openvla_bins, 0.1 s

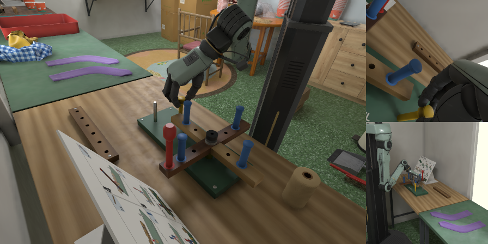R -4 -71 673, -14 61 78, -91 23 -34, 16, tips 19 37 148, 31 73 150, 8 72 150, -13 52 68. Base. Camera 448, 5 -81 -59

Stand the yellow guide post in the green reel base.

128 128 128 128 128 128 3 127 122 129 129 131 129 128 129 129 128 128 128 128 128 128
